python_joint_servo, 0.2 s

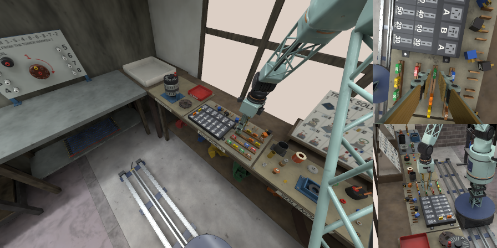R joints -32 42 105 1 33 -58, 679 407 56, 0 1 -100, 100 0 0, 22. Torso joints 155. Base. Camera 35 266 710, 47 48 -74, 71 -70 0
arm.servo_j([-0.557, 0.735, 1.826, 0.010, 0.576, -1.018])
arm.gripper.move(0.022)
torso.move(0.155)
base.move(0.000, 0.000, 0.000)

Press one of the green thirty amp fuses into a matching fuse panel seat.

arm.servo_j([-0.560, 0.735, 1.825, 0.001, 0.577, -1.006])
